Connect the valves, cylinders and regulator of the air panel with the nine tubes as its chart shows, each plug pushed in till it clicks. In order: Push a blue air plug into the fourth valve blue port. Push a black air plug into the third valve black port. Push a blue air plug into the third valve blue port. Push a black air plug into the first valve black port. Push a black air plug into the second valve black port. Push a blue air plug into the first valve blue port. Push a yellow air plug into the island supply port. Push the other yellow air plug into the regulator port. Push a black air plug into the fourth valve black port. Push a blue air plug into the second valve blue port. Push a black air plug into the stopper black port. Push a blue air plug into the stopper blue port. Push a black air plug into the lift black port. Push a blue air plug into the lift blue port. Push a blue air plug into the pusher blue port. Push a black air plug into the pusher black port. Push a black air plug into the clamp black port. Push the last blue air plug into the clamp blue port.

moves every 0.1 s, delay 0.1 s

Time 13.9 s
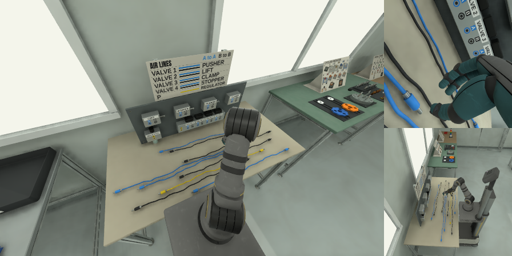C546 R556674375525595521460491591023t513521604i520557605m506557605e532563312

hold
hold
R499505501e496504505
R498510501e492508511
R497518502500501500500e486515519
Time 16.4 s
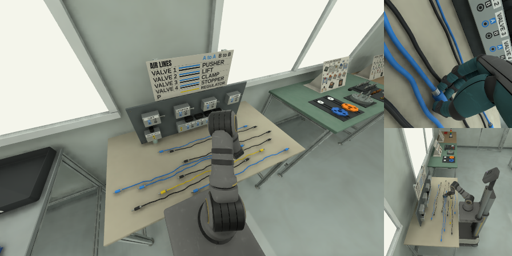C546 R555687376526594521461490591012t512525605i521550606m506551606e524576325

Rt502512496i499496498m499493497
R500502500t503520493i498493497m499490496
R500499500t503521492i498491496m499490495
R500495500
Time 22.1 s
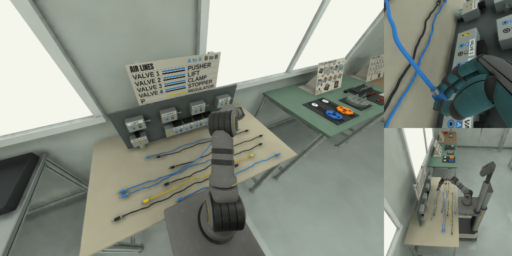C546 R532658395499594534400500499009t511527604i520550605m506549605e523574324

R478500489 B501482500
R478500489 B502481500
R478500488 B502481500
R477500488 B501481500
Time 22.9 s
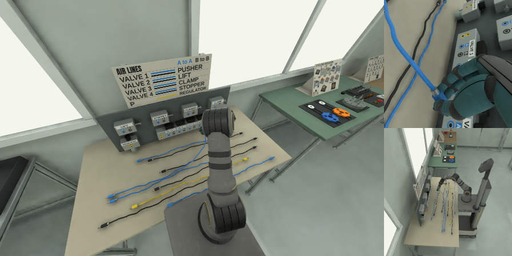C546 R518658388500594534400500499009t511528604i520550605m506549605e517568318

R477500489 B501481500
R477500488 B501481500
R477499488 B502481500
R478500488 B502482500
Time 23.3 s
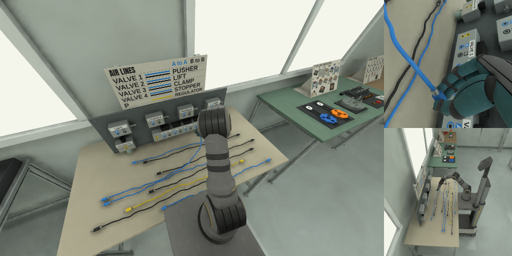C546 R510658384499594534400500499009t511528605i520550605m506549605e513565314

R478499489 B501482500
R478500488 B501482500
R479499489 B501483500
R479500489 B501483500
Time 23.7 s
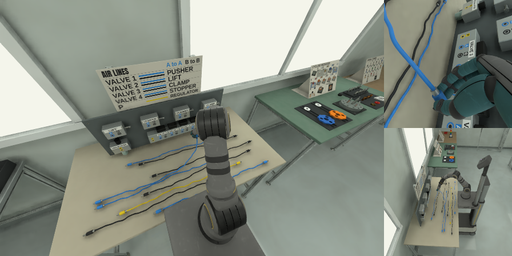C546 R504658381499594534400500499009t511528605i520550605m506549605e512563311

R478500490 B501483500
R480500489 B501484500
R480500490 B501484500
R481499490 B501485500
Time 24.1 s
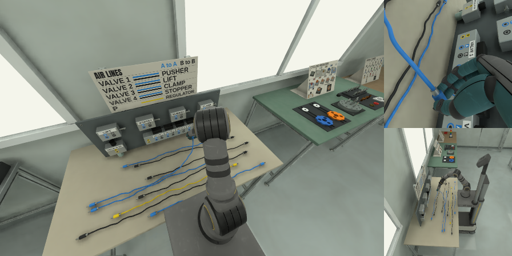C546 R498658378499594534400500499009t511528605i520550605m506549605e511561308

R482499491 B501485500
R483500491 B501486500
R483500491 B501486500
R484500492 B501487500
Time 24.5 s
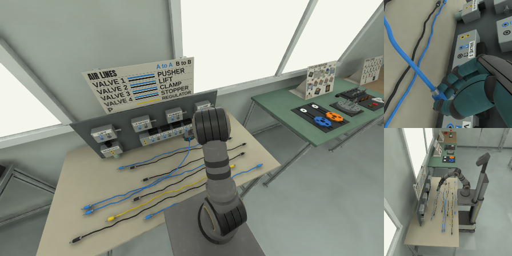C546 R493658375499594534400500499009t511528605i520550605m506549605e510559306

R485500492 B501488500
R486499493 B501489500
R486500493 B501490500
R487500494 B501490500
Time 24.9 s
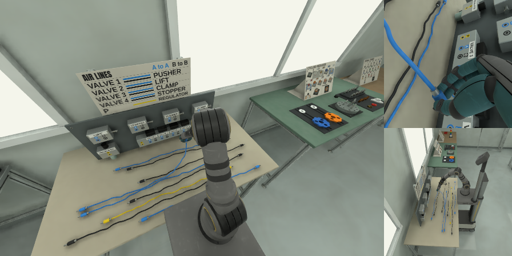C546 R488658373499594534400500499009t511528605i520550605m506549605e510558304

R488500494 B501491500
R490499495 B501491500
R491499495 B500493500
R492499496 B500493500
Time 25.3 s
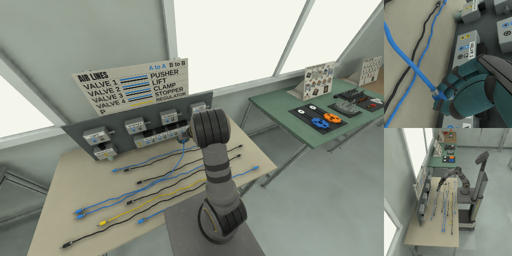C546 R485658371499594534400500499009t511528605i520550605m506549605e509558303

R493500496 B500494500
R494500497 B501495500
R495500498 B500496500
R495500498
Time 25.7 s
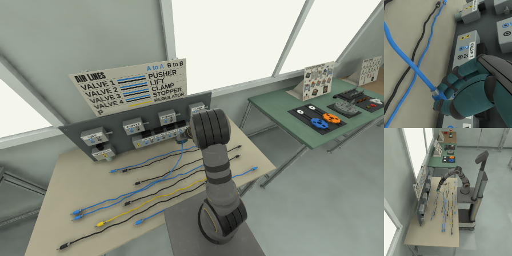C546 R483658370499594534400500499009t511528605i520550605m506549605e509557302

B500498500
R498499499
hold
hold
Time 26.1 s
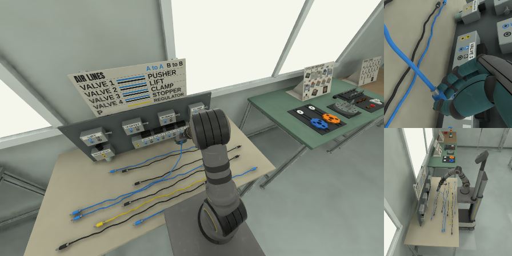C546 R482658369499594534400500499009t511528605i520550605m506549605e509557302

hold
hold
R501500503500498499500
R502500506500496498500
R504499513501492495500
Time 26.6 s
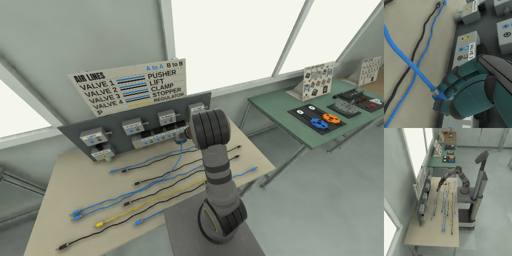C546 R482658370500594534400501497009t511528605i520550605m506549605e509557302

R505499519502488492500
R506499524503484489500
R506500526503481488500
R506504525503480487500
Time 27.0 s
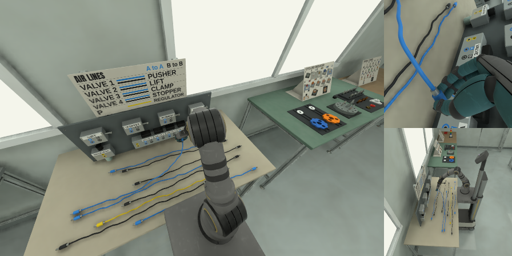C546 R484658376503593536402510483009t511528605i520550605m506549605e506560306

R505509521502481488500t501514495
R502515518502484489500t501516494i499493497m499493497
R498520516502487492500t501514495m499494498
R494522518502491495500t500513495i500494498
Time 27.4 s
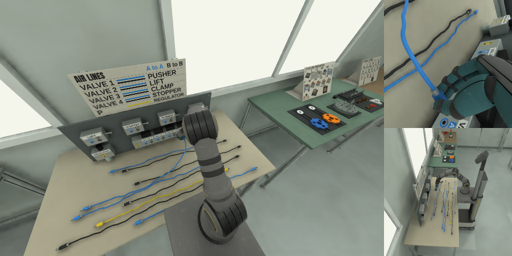C546 R484662383507591540409523465009t511528604i520550605m506550605e503566312

R493521519501495497500
R493517517i499494498
R495512513
R497507508
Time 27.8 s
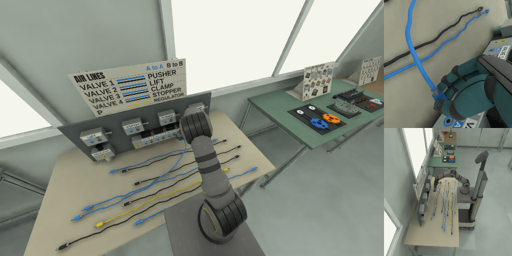C546 R483667387508591540411524462009t511528604i520550605m505550606e501572317

hold
hold
hold
hold
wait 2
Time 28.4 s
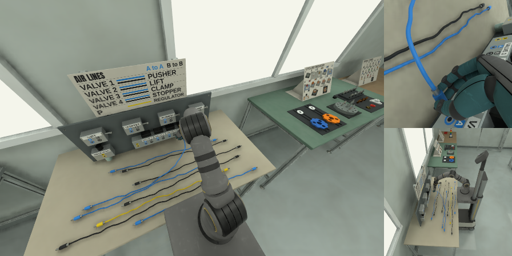C546 R482668388508591540411524462009t511528604i520550605m505550606e501573318

R501499500
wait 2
R500501501
R499503503
R498505507
R498506509t502512496m499493497
R497505511
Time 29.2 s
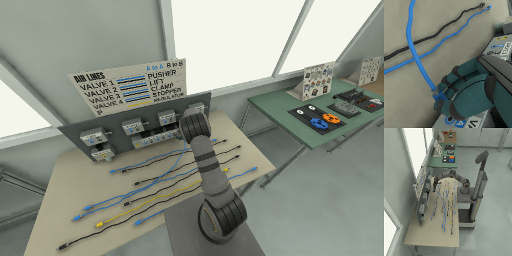C546 R482669389508591540411524462009t511528604i520550605m505550606e501574319

R497503510
R497501510
R497500508
R498500507
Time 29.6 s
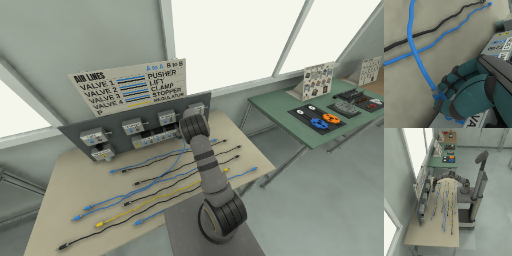C546 R481670392508591540411524462009t512528604i520550605m505549606e500577321

R498500506
hold
hold
hold
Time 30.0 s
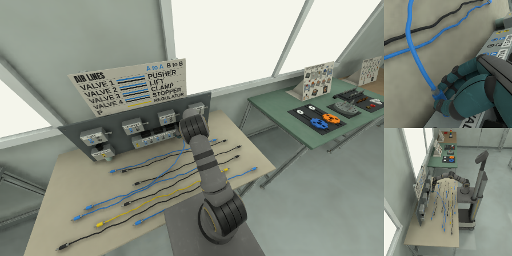C546 R480670394508591540411524462009t512528604i520550605m505550606e500578322

Rt500514495i499492497m500492496
Rt501516494m500491496
Rt501518493i498491496
Ri498491497m500491496
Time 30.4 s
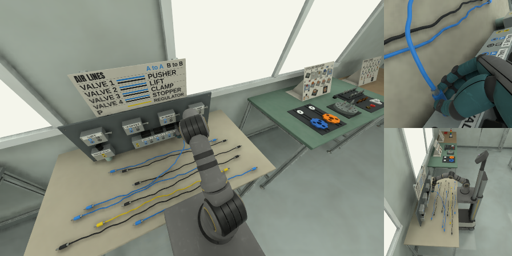C546 R480670394508591540411524462009t512528604i521550605m505549605e500578322

Rt502521491i498490496m499489494
R500500504500499500500t503526488i497487495m499486493
R499500507500498500500t503527488
R498500510500497500500i497486494m499486493
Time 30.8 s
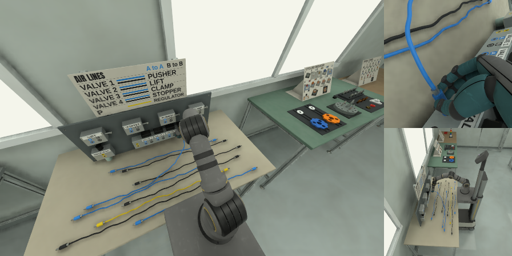C546 R480670394508591540411524462008t512529604i520550605m505549605e500579322

R497500512500497500500i497485494m499485493
R497500513500497500500
R497500514500497500500
R497501512
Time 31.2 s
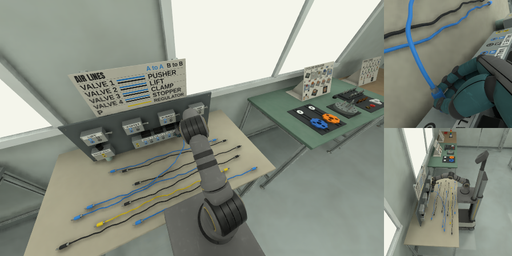C546 R479670397507591540412524459007t514530604i519550605m507549606e500581325

R499501509t498525487i498484493m497485491
R500501503501502500500
R501501499501504500500
R502501498e496495495
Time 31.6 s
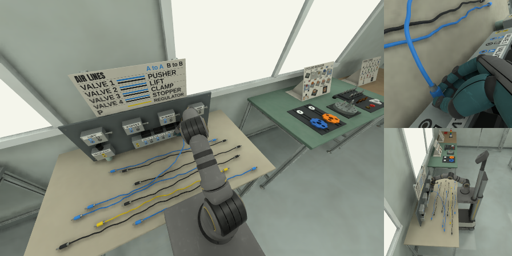C546 R479670398506591540412524458007t515530604i520551605m506549605e500582325

hold
hold
Rt499525489i498485494
hold
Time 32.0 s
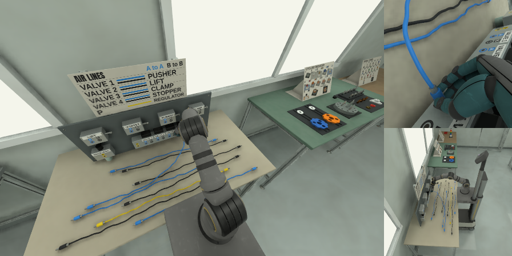C546 R479670397507591541411524461007t513530603i520550605m506549605e500581323

hold
hold
Rt499520492i497490496m499489495
Rt499507498i499497499m500496499
Rt500499500i500501500m500501500
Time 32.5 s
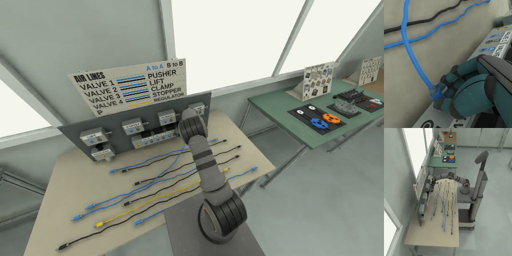C546 R479670397507591541411524461008t513529604i522550605m506549605e499581323

Rt500499500i500501500m500501500
Rt500498500i500501500m500502500
Rt500498500i500502500m500502500
Rt500494500i500505500m500506500
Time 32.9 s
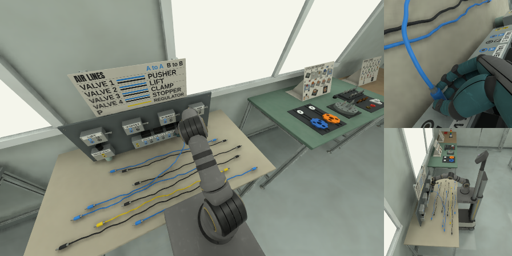C546 R479670397507591541411525461013t513527604i522553605m506552606e499581323

Rt500494500i500506500m499507499
Rt500496500i499504500
Ri498501500m500502500
hold
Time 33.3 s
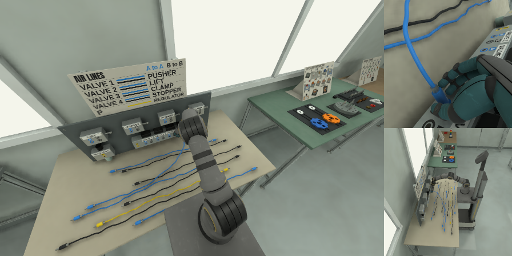C546 R479670397507591540411525461023t513522604i520557605m506558605e499581323

R500497498m500499500
R500493495
R501486488
R503479481
R503473473500503501500
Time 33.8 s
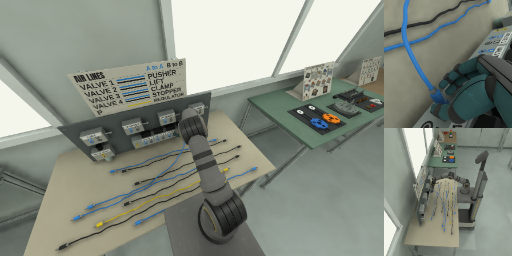C546 R479667394507591541411525461023t513522604i520557605m505558605e500577321

R500471468499506502500
R489474466499512503500
R474480467498517505500
R460488468498522506500
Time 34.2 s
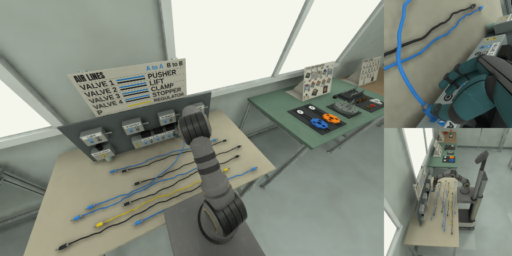C546 R478659386508591540408523467023t513522604i520557605m505557605e500567311

R451494469498525507500
R446497468499526507500e487486471
R444499468499526507500
R443499467499526507500
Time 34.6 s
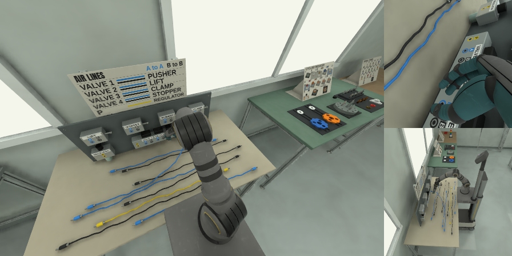C546 R464657377512593536402516491023t513522604i520557605m505557605e497562303

R444500467499527507500
R444499467499527507500
R444500467499527507500
R443499468499526507500
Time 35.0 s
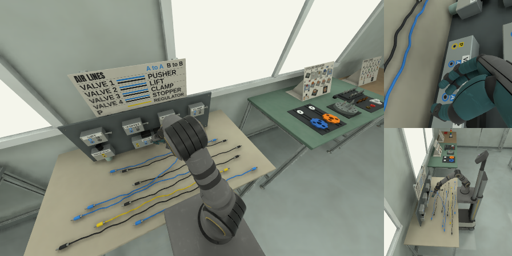C546 R447658367515594531402509519023t513522604i520557605m505557605e492560295

R443500468499526507500
R443500468499526508500
R443499468499527508500
R443498468499527508500
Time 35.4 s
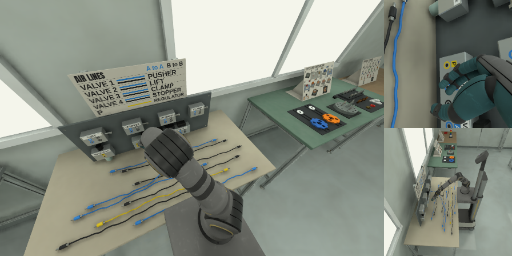C546 R430658357516595525411503545023t513522604i520557605m505557605e480565282

R442496468500527508500
R441495467500526508500
R441496467501526508500e467575440
R445502468500526508500e475575456
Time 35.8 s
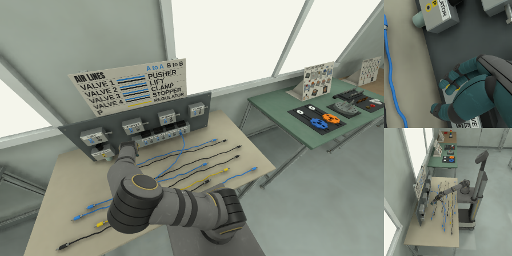C546 R413658348515597520427498568023t513522604i520557605m505557605e465583261

R451510471500527508500
R463526478500527508500
R475541485500526507500
R485551491499523506500
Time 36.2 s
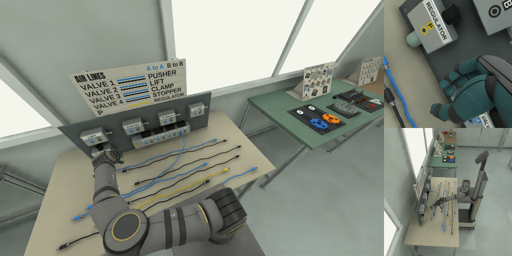C546 R398662339513598516449493585023t513522604i520557605m505557605e460605254

R492553495499518505500
R497544498499512504500
R499533500
hold
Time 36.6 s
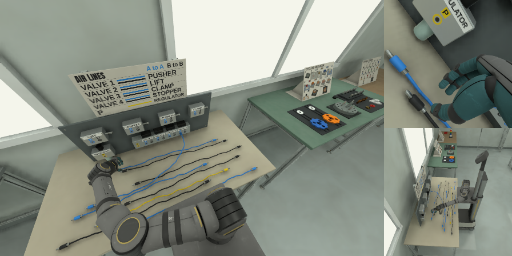C546 R395677337511599513466492594023t513522604i520557605m505557605e459616257

R501509501
hold
hold
hold
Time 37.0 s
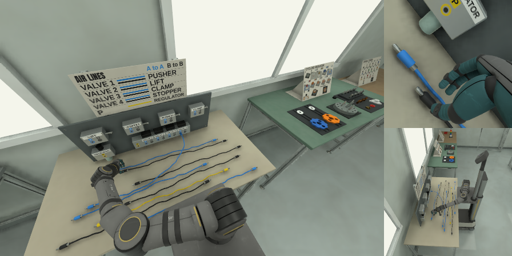C546 R395680337510599513467491594023t513522604i520557605m505557605e459617257

hold
R500503501
R499507502
R498513502500499500500
R498517502
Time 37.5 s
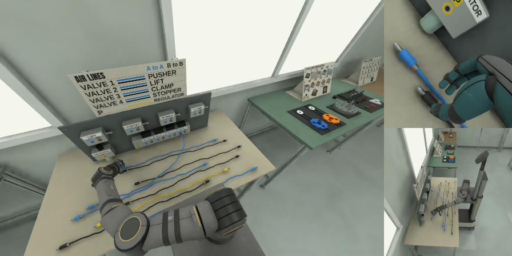C546 R394682337510599512467491594023t513522604i520557605m505557605e459618258

R499517502
R500515501
hold
hold
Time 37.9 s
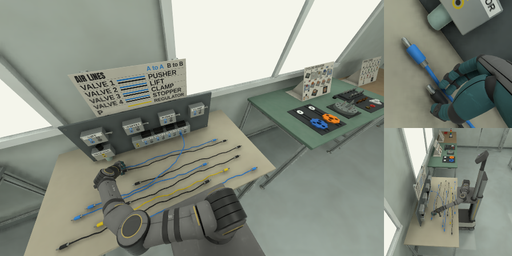C546 R394687337510599513466491594023t513522604i520557605m505557605e459621259

R501501501
hold
hold
hold
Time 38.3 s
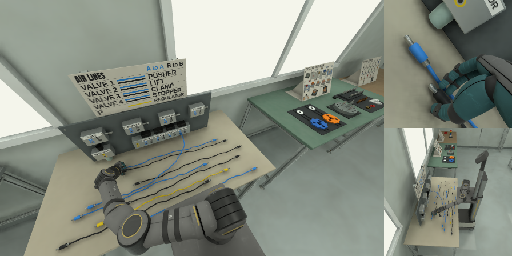C546 R394687338510599513466491594023t513522604i520557605m505557605e459621259

hold
R501500501
hold
hold
Rt500504500i500495500m500495500
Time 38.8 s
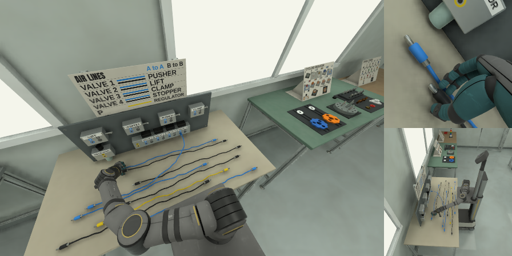C546 R394687338510599513466491594023t513522604i520557605m505557605e459621259

R501500501
Rt500504500i500495500m500495500
Rt500503500i500495500m500495500
Rt500503500i500495500m500495500
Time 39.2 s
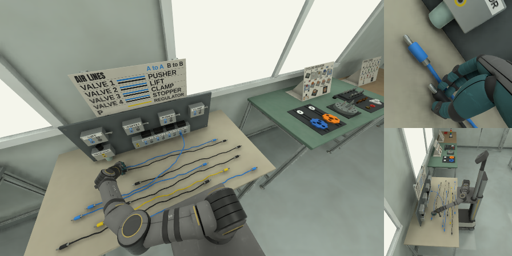C546 R394687338510599513466491594013t513526604i520552606m505552605e459621259

Rt500501500i500494500m500495500
Rt500504499i499498499m500499499
Rt501512496i499495497m500496497
Rt502520493i498493496m499493496
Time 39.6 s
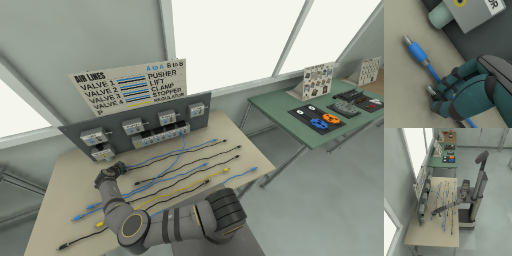C546 R394687338510599513466491594011t512525605i520549606m505550605e459621259

Rt502520493i498491497m499492496
R501497501
R501493501i498490496m500491496
R502488496e502498491
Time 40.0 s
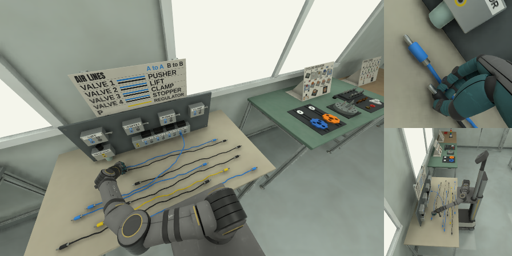C546 R394687338510599513466491594009t512528604i519550605m505550605e459621259

R505483487500499500500i499490496e503493482
R510483473500497500500
R515486458500496500500
R519492447500495500500
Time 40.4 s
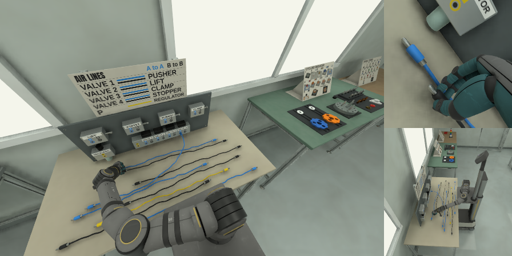C546 R395682333509599513465491593009t512527604i520549605m506549605e461618251

R521497442500495499500
R520503447500495499500
R515510459500496499500
R511515474
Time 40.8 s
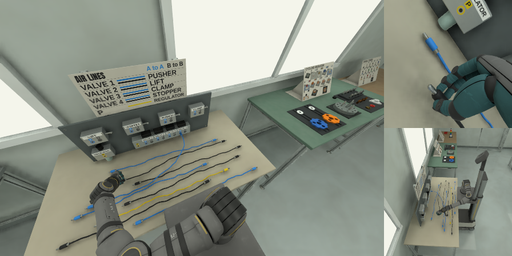C546 R401682317509599513460491591009t512527604i520549605m506549605e467614237

R505515487
R503512495
R501507499
hold
